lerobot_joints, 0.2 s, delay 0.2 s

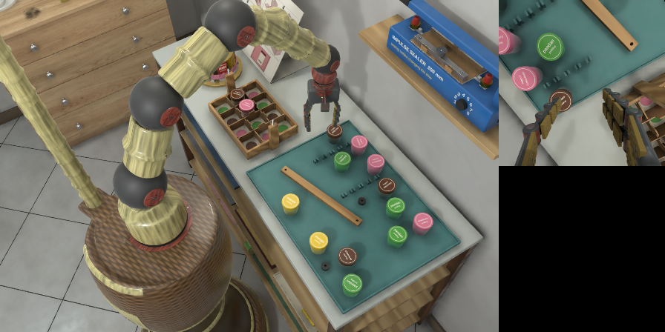R joints 14 27 31 82 1 39 -51, 633 -142 952, 1 0 -100, -61 79 0, 72. Torso joints 310. Base. Camera -272 -652 2199, 42 40 -82, 60 -80 -8
{"j1.pos": 13.5, "j2.pos": 27.1, "j3.pos": 31.1, "j4.pos": 81.7, "j5.pos": 0.5, "j6.pos": 39.4, "j7.pos": -51.4, "grip.pos": 54, "t1.pos": 309.7, "forward.pos": 0.0, "left.pos": 0.0, "turn_left.pos": 0.0}

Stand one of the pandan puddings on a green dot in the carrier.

{"j1.pos": 21.3, "j2.pos": 26.9, "j3.pos": 31.3, "j4.pos": 81.9, "j5.pos": 0.0, "j6.pos": 39.2, "j7.pos": -58.8, "grip.pos": 54, "t1.pos": 309.7, "forward.pos": 0.0, "left.pos": -0.1, "turn_left.pos": 0.0}
